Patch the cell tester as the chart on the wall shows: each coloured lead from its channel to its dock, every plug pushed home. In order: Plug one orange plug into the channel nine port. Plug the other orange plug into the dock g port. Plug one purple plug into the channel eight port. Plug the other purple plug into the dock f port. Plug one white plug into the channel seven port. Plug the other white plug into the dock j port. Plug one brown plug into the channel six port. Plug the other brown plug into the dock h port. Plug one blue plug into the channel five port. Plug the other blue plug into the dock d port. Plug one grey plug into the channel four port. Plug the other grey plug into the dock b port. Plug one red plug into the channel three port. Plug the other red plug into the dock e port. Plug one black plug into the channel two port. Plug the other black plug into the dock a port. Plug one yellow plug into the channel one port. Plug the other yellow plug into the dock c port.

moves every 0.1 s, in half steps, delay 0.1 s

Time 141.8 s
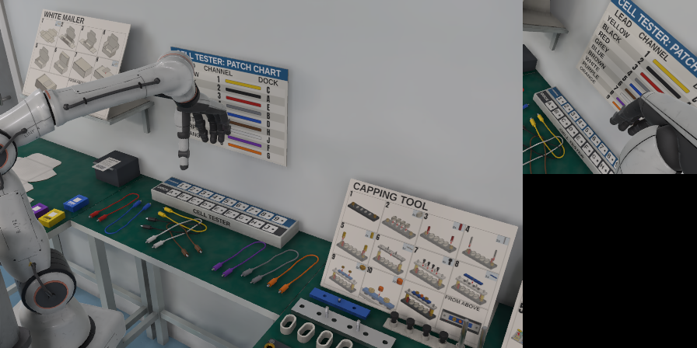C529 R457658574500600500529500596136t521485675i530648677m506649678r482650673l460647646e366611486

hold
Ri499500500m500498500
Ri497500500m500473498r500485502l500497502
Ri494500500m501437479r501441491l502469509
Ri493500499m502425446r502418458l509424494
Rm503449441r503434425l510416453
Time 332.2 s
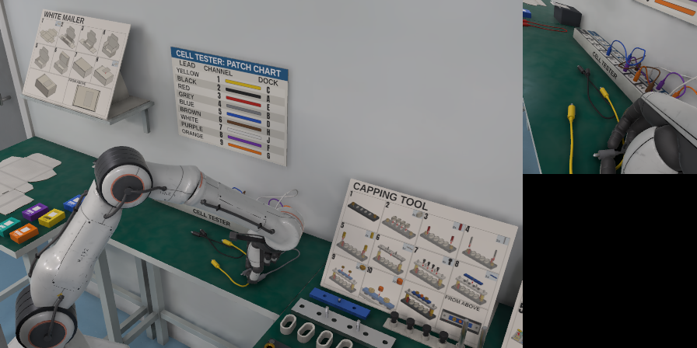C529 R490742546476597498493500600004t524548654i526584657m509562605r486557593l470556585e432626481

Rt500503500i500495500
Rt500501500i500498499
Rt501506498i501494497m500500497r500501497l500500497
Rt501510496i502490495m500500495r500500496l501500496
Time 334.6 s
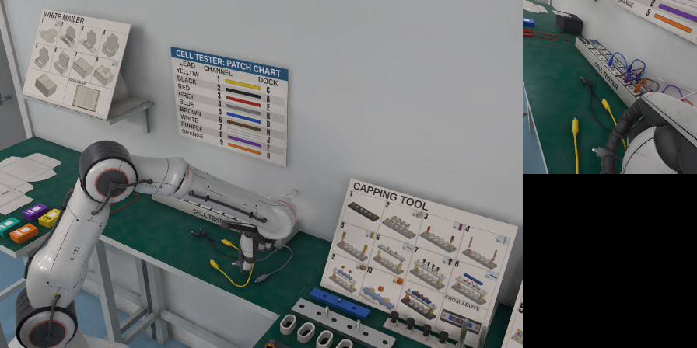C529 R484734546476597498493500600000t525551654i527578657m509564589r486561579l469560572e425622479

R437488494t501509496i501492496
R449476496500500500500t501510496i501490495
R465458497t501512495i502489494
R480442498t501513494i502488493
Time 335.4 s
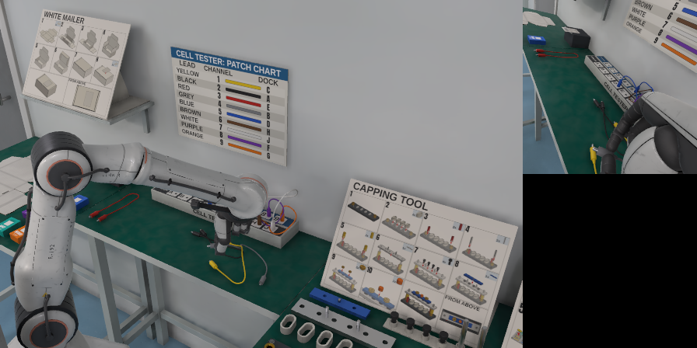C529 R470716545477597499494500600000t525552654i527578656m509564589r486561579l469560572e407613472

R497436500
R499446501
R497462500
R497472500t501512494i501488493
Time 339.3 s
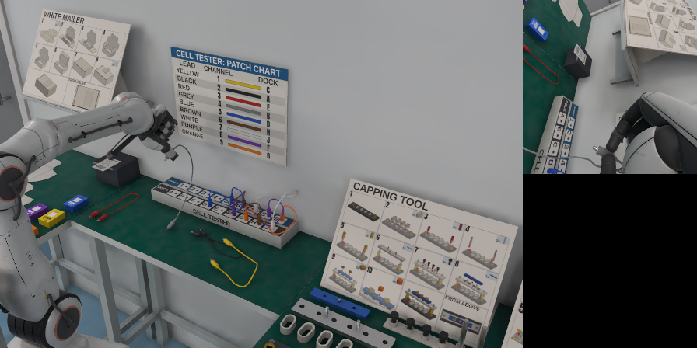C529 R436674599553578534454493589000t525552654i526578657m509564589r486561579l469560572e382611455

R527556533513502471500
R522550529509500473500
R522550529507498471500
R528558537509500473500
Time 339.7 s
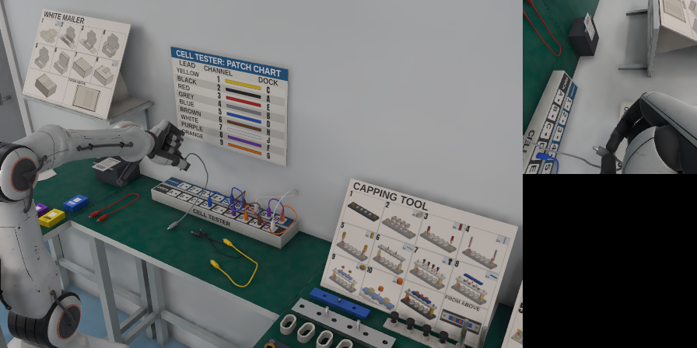C529 R443686607569562538455494589000t525552654i526578657m509564589r486561579l469560572e385610462

R539566547509502473500
R557568559510504474500
R572564564513506477500
R569568558508506486500
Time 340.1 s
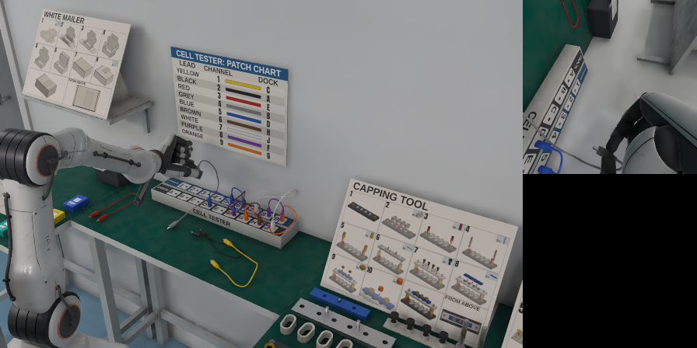C529 R453698618580545541456497590000t525552654i526578657m509564589r486561579l469560572e391612478

R557572544500504494500
R538570527496502499500
R516560509494500500500
R501536499
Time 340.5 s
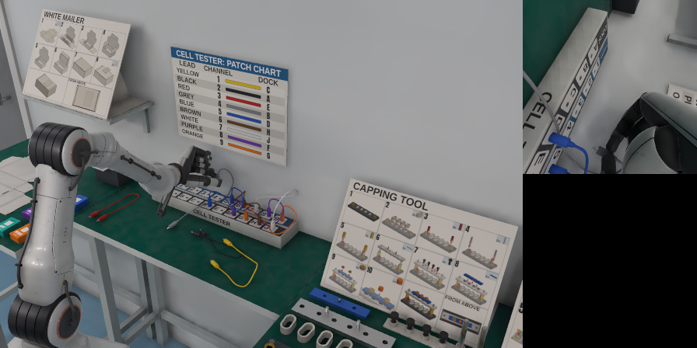C529 R465712629584540538459499591000t525552654i526578657m509564589r486561579l469560572e399618497

Rt501511495i503488493
Rt500509496i502491495
R501500499499500501500t500507497i501493496
hold
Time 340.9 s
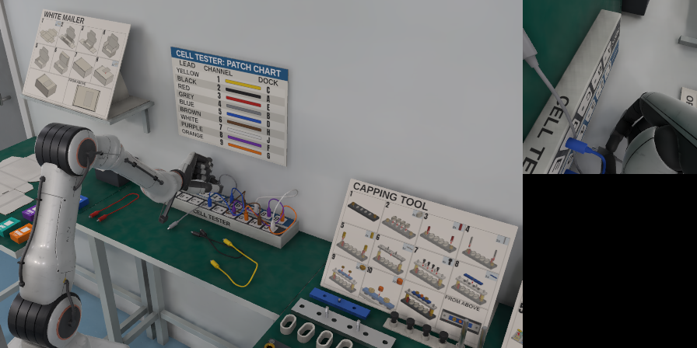C529 R465717629584540538459500591000t525552654i527578657m509564589r486561579l469560572e400620500

hold
hold
hold
hold
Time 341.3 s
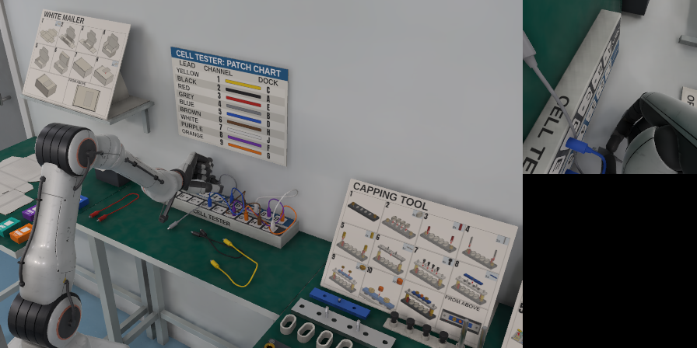C529 R465717629583541537459500591000t525552655i526578657m509564589r486561579l469560572e400620500

R503498497
hold
hold
hold
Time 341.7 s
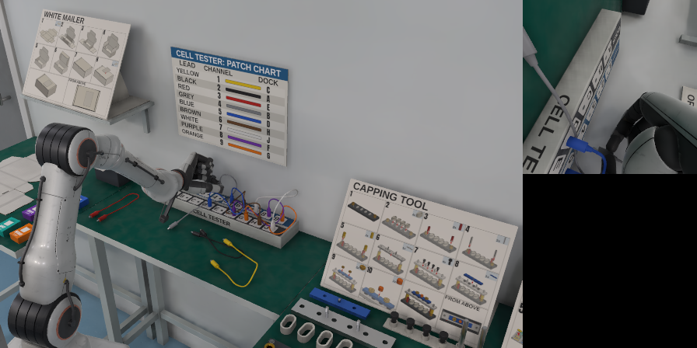C529 R466717629583541537459500591000t525552655i526578657m509564589r486561579l469560572e400620500

hold
hold
hold
R499512504
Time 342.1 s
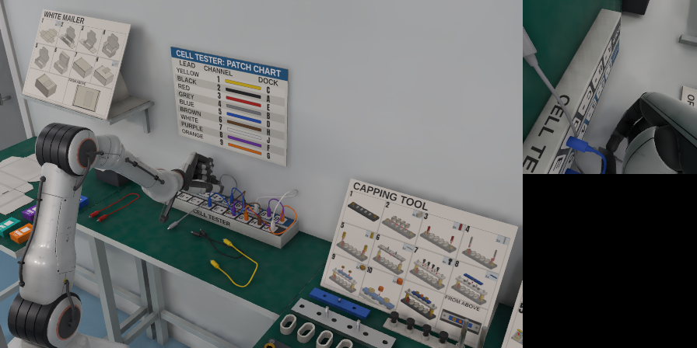C529 R466717629583541537459500591000t525552655i526578657m509564589r486561579l469560572e400620500

R498526509
R497528506i502492496
R499518501
R500510497
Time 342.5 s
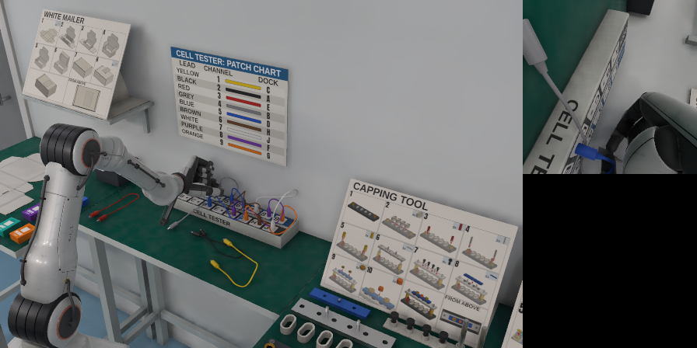C529 R465721630583541537459501591000t525552655i526578657m509564589r486561579l469560572e401622503

R501506499
R504502498
R504500498
R503500497t501508496i501491495
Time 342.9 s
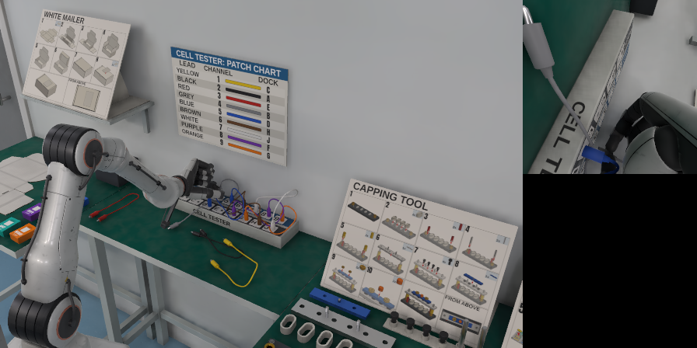C529 R466723630583541537459500591000t525552655i527578657m509564589r486561579l469560572e401622504

Rt501507497i501493496
R501502499
R501506499
R500508497
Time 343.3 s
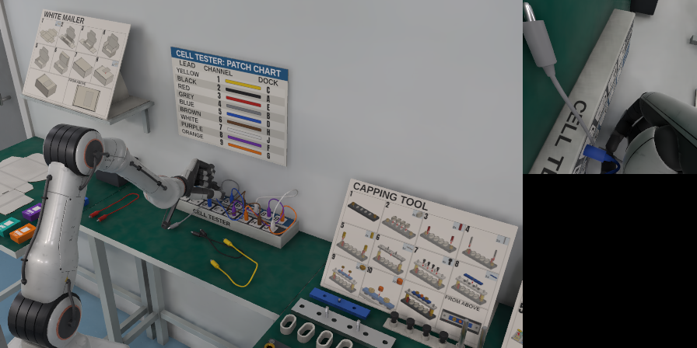C529 R466724630583541537459500591000t525552655i527578657m509564589r486561579l469560572e402623504

R498506496t501508497i501492496
Rt501509496i501490495
Rt502511495i502489494
R500504497t502512494i503488493
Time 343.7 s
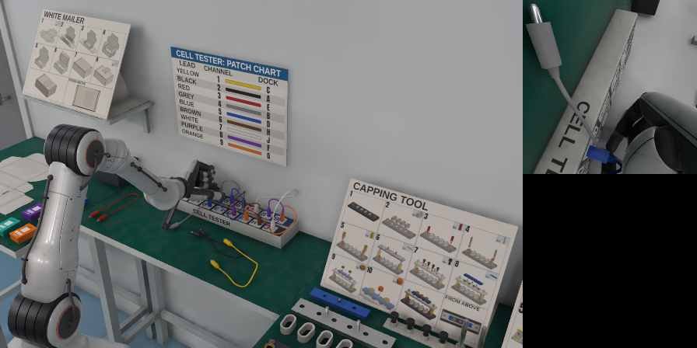C529 R466725630583541537459500591000t524552655i526578657m509564589r486561579l469560572e402623505

Rt502514493i503486492
Rt502515493i502485491
R498504496t502516493i502484491
R496502496503502500500t503517492i504484490
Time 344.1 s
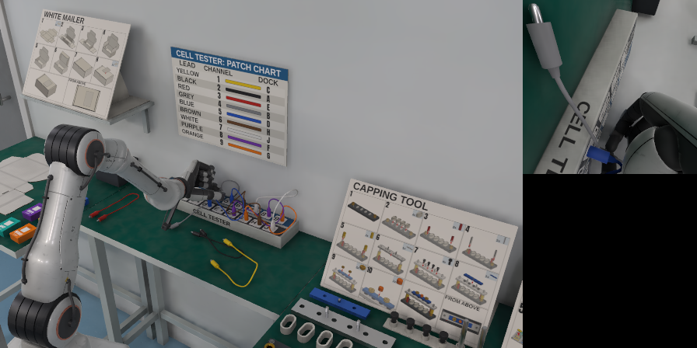C529 R466725630583541537459500591000t524552655i526578657m509564589r486561579l469560572e402623505

R493502493504502501500i504483490
R494504495
R496508496
R497514494
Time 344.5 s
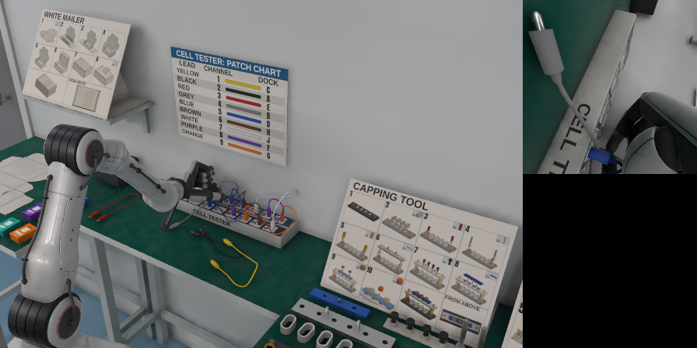C529 R466725629583540538460498591000t523553655i526578658m509564589r486561579l469560572e402623505

R497518494
R497520494
R497522494
R497520494
